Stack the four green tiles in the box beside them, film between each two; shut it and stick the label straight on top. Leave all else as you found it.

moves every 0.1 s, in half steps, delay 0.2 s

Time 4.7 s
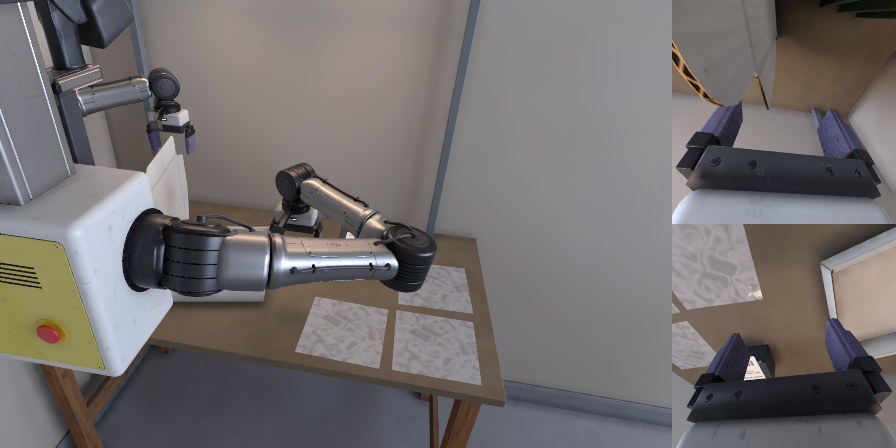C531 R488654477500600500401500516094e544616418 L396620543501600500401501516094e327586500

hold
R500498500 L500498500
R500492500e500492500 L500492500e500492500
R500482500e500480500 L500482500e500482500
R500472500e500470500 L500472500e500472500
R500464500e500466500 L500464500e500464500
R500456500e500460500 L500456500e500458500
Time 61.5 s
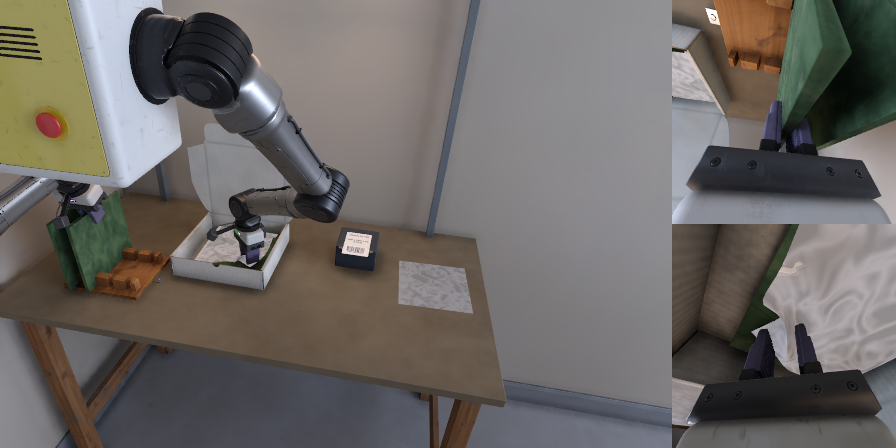C531 R452689508500600500444500583037e504605456 L357650494506594534401500517010e327618402

R508492488
R505462491 L500488500
R505432495 L502474500
R518420499e545468501 L502448502
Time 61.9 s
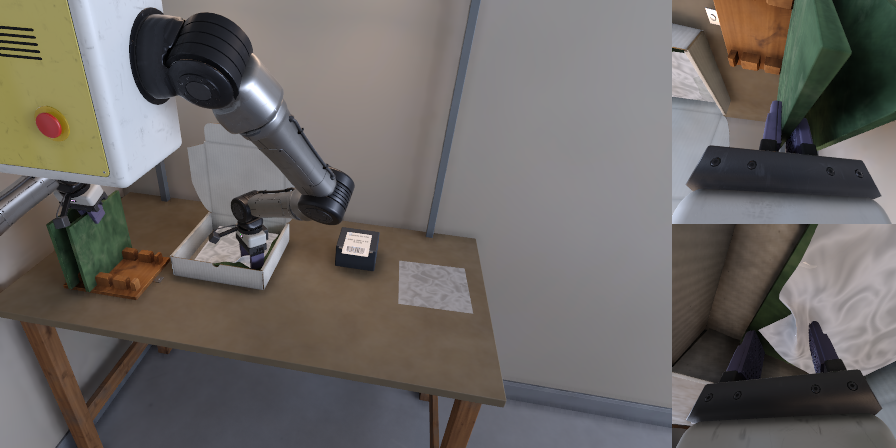C531 R454687505500600500444500583056e508604454 L357650494506594534401500517010e327618402

R534424498e552462495 L501426504
R554440495e557462486 L500416502
R561458490 L500426500
R551474491 L500446500
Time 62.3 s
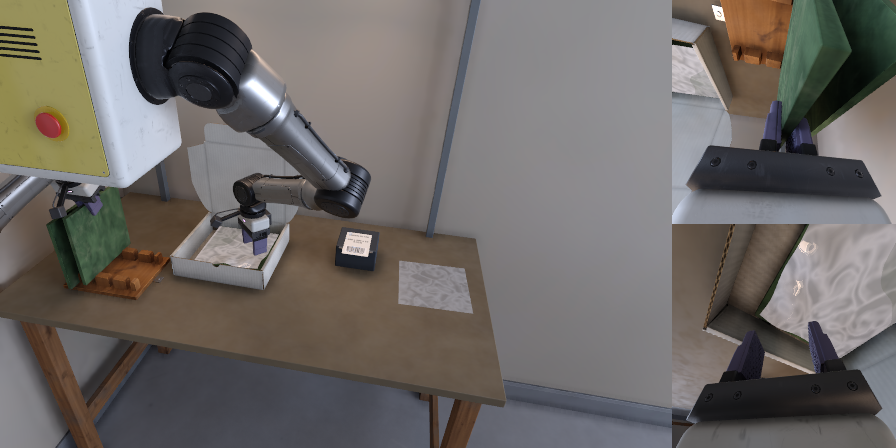C531 R458673504500600501444499583056e515598453 L357641494506594533401500517010e328618404

R534484494 L500466502
R514494498 L498482502
hold
hold
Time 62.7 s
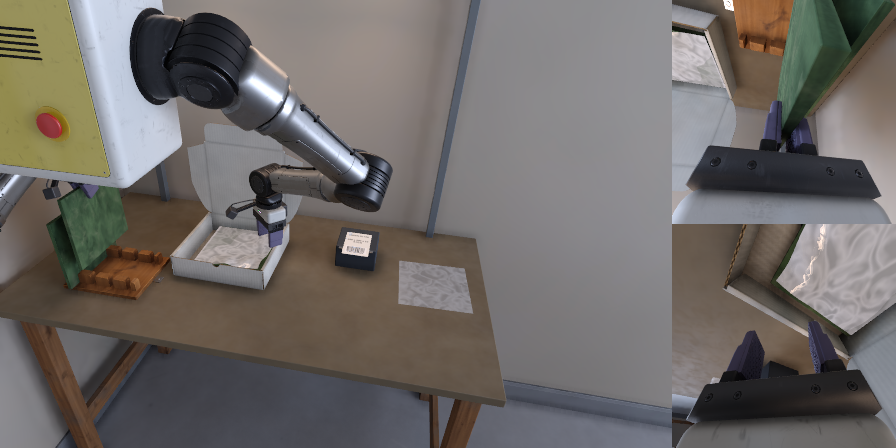C531 R469666502500600500444499583056e525592449 L357630494506594533401500517010e328620409

hold
hold
hold
R499500504 L498494500
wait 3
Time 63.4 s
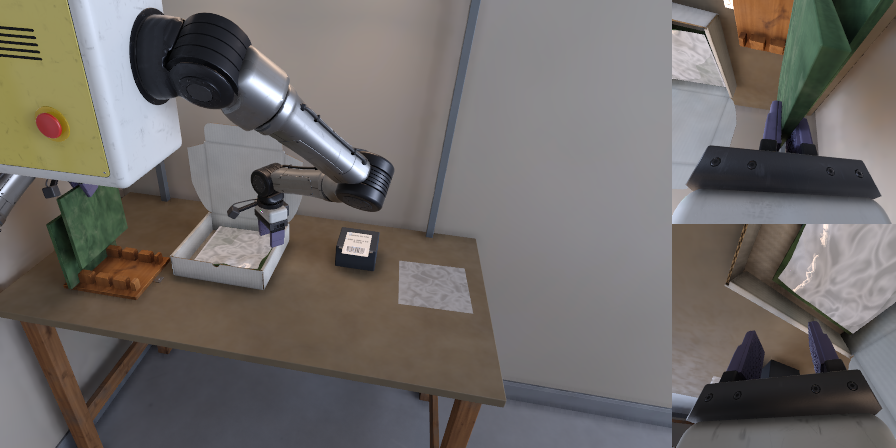C531 R469666503500600500444500583056e524593449 L357630494506594533401500517010e328620409

R514498498 L515494506502504502500
R534494494 L532494511504510501500
R567488487 L558496519504520501500
R590484483 L573496522507528503500
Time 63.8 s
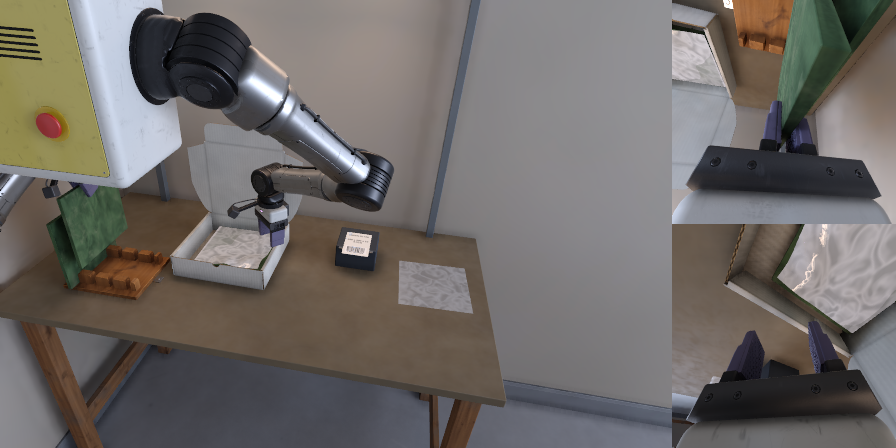C531 R470666502499600500444500583056e526591448 L358630494506594534402499519010e329621410

R606482480500498500500e558446458 L575496524507534503500
R610480479 L568496521507536503500
R610478479 L564496520509538505500
R608480478 L564494520509538505500
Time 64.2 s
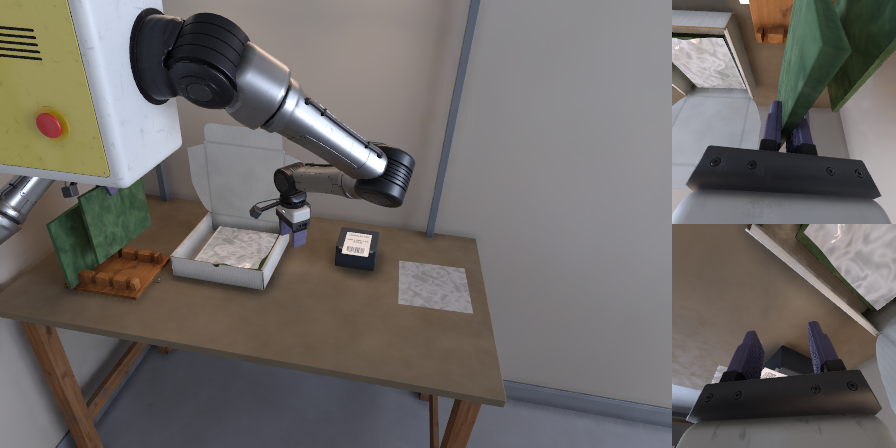C531 R490663498500600500443500582056e538581439 L373631499511593536408496539010e332623420

R610480477500498500500 L564494520509538505500
R610480477 L564494522509538505500
R612480479 L564496520509538505500
R610482479 L564496520509538505500
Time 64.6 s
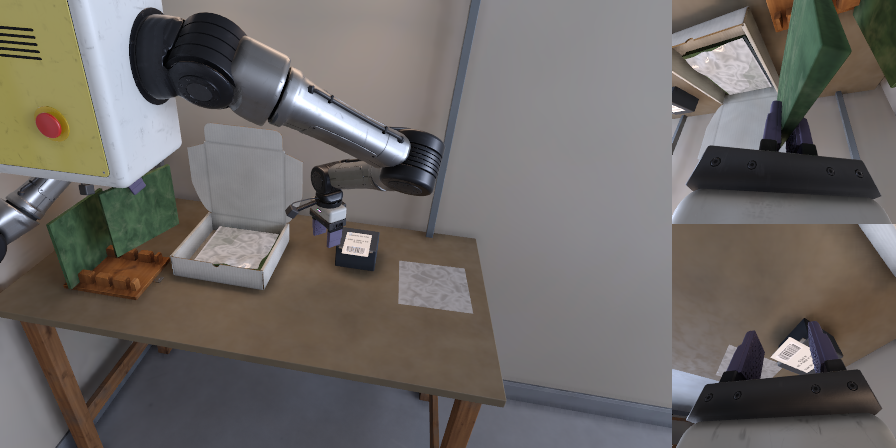C531 R513658494499600500442499582056e546570429 L387631503518591537423490563010e333624430

R610482477500498498500 L564496520509538505500
R610480477 L562494520509538507500
R610480479 L562494518509538505500
R610480479 L564494520509538505500
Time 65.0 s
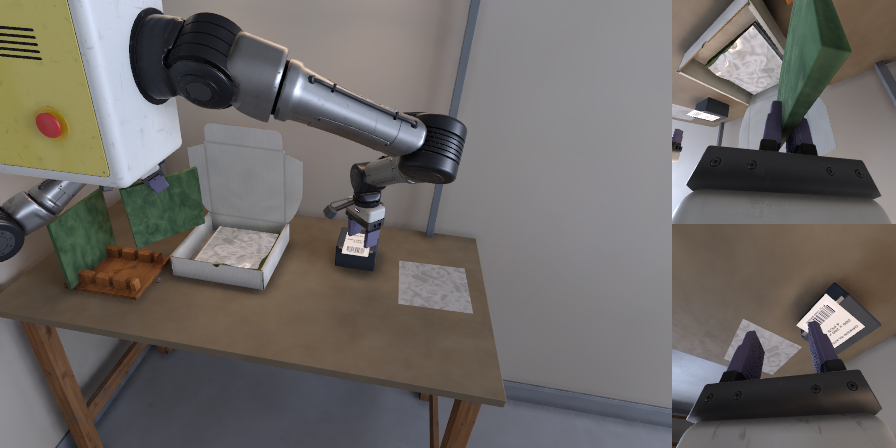C531 R537654489500600500441500581056e550561422 L401632507525590535444484581010e336625442

R610480479500498500500e510466488 L564496520509538505500
R610480479e507474493 L564494520509538505500
R612478479 L564494518509538505500
R607480476 L562494518509536505500
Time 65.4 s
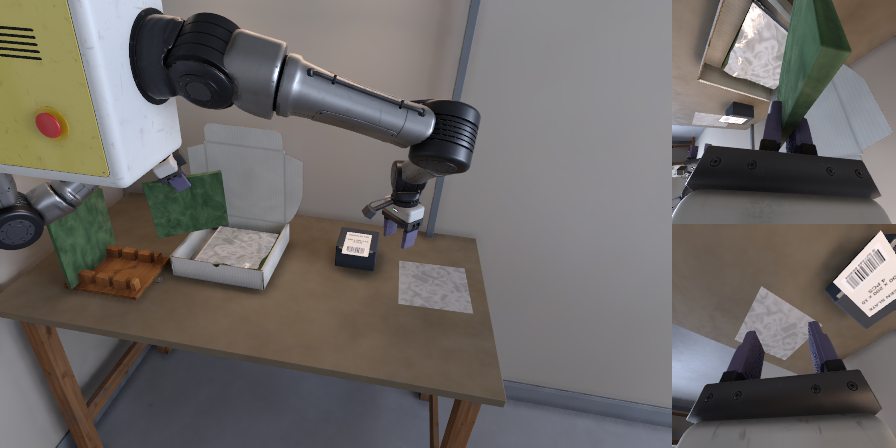C531 R557651484500600500441500581056e552556419 L413632511531589533467478592010e339624450

R610480477500498500500 L562496518509536505500
R608480480 L562494520509536505500
R597482484 L558494519509534505500
R581486486 L547494516509530503500
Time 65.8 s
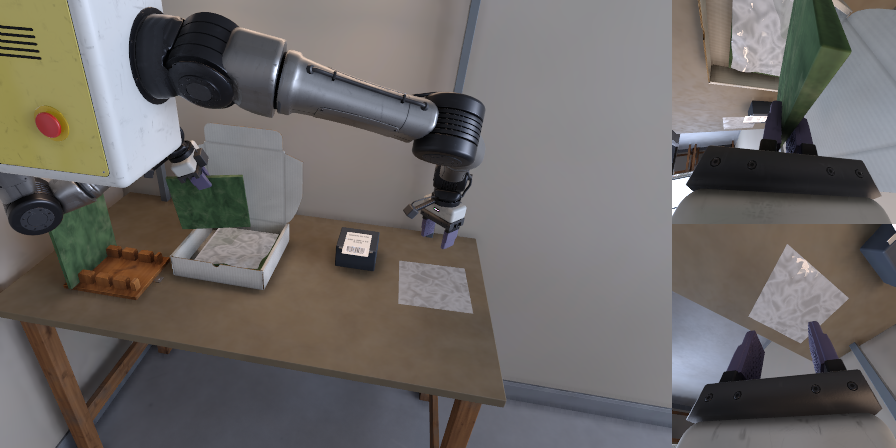C531 R580646479499600500440500580056e553554418 L426632514536589528494473596010e345621462

R555492489 L532494511506522501500
R531494493 L519494507504512501500
R514498498 L509494503
hold
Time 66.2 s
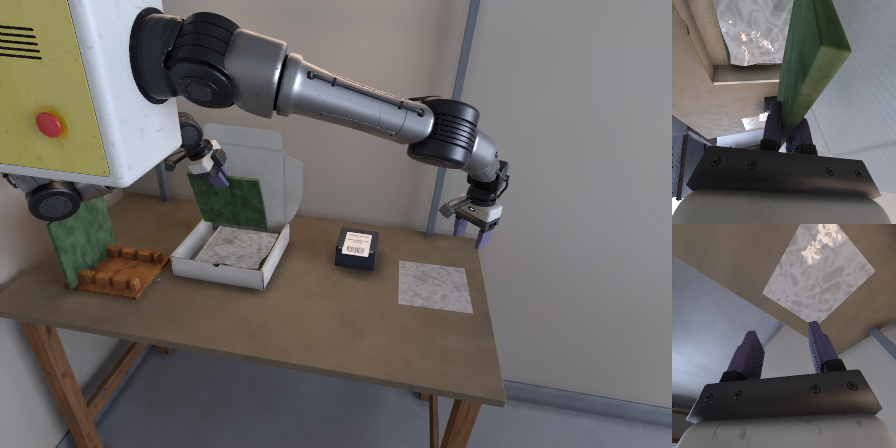C531 R598643476499600500440499580056e552557422 L437633518540589523517468593010e351618471

R500500502 L500492500504500497500
Le501504492
hold
hold
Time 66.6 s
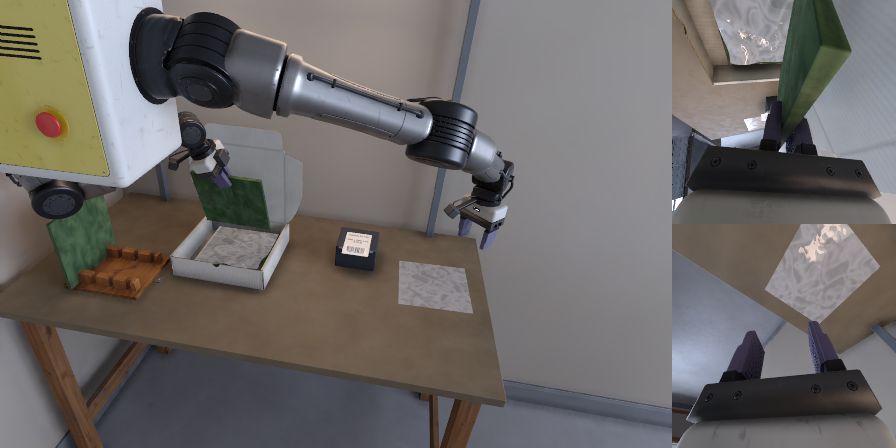C531 R599643476500600500440500580056e552557423 L438633518539589523518468593010e351618471

hold
L498494502
L499498506504500499500
L502508514
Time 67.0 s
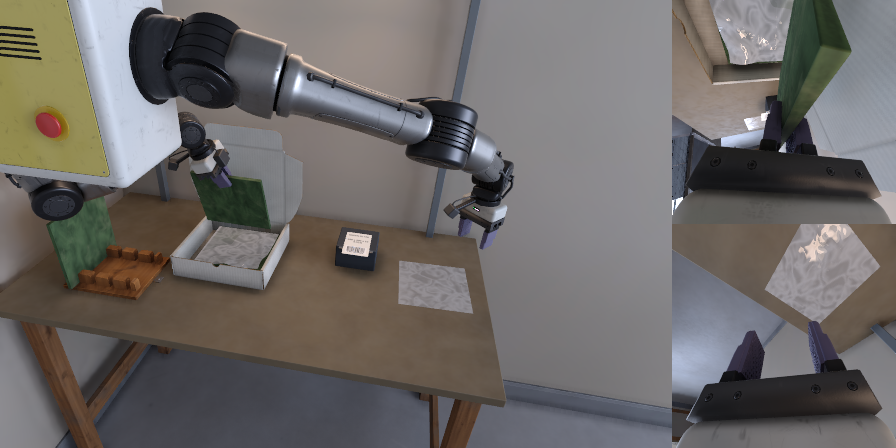C531 R599643476500600500440500580056e552557423 L438633518540589523518468593010e352618470

L504524526508500499500
L509540539512500496500
L508550545512500498500
L507548541512500498500
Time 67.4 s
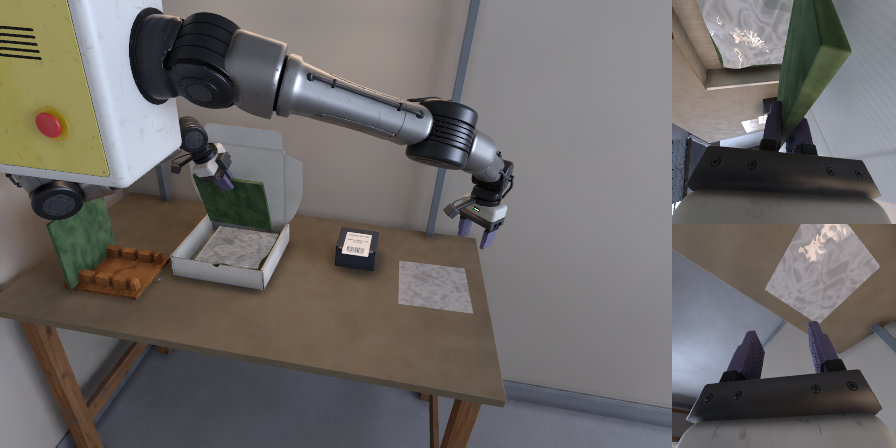C531 R599643476500600500440500580056e552557423 L439639523541587527518464591010e351618471

L505540530510500498500
L503530516508500499500
L498522500510500498500
L497518484520500497500
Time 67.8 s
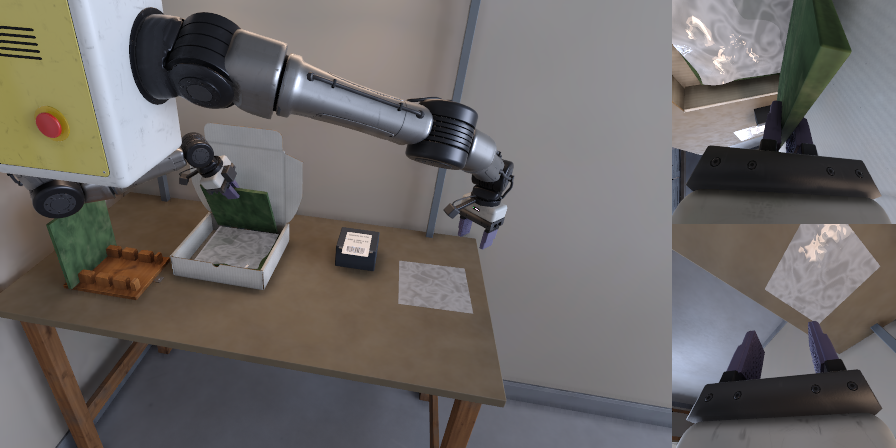C531 R599643476500600500440500580056e552557423 L440649529541585532517458589010e352618472

L496520476522498496540
L496516478520498501540
L497514484517496505540
L496512490515494508540
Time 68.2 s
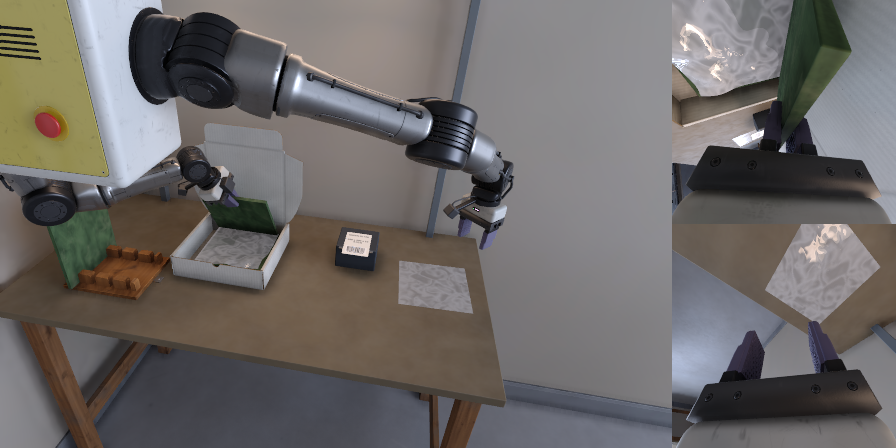C531 R599643476500600500440500580056e551557423 L440653525542580543516447583010e349620465

L498512490511494506540
L498512490511494506540
L496514490512492508540
L498518488510490511540
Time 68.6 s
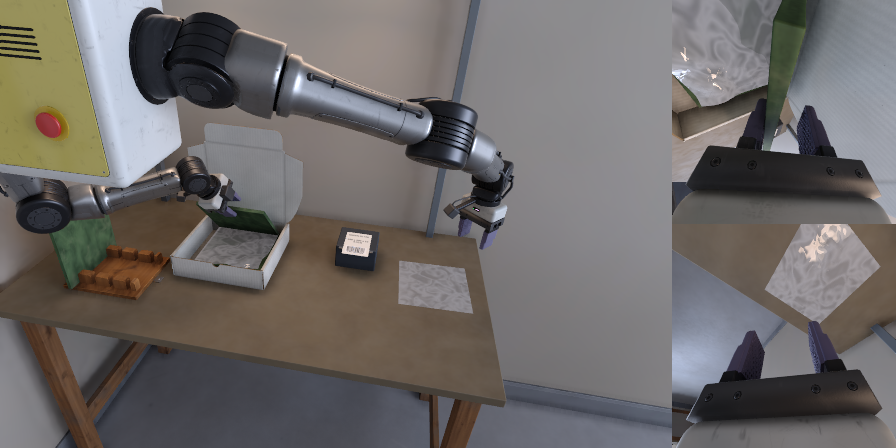C531 R599643476500600500440500580056e551557423 L439655523537577552515439578048e350622461

L497526484509488515536
L499540480507484519500
L498550476506482521500
L500554474503484518500
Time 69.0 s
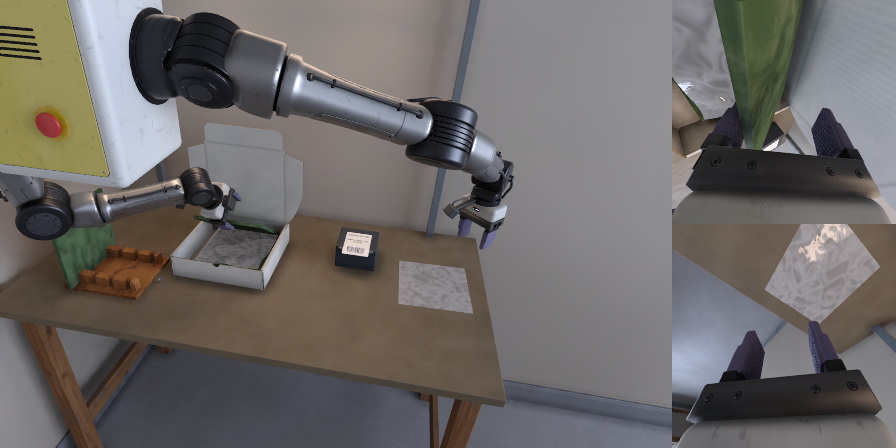C531 R599643476500600500440500580056e552557423 L438661519525576560515436575088e354623455

L499552480502490512500
L497550482
L498544486
L498540490
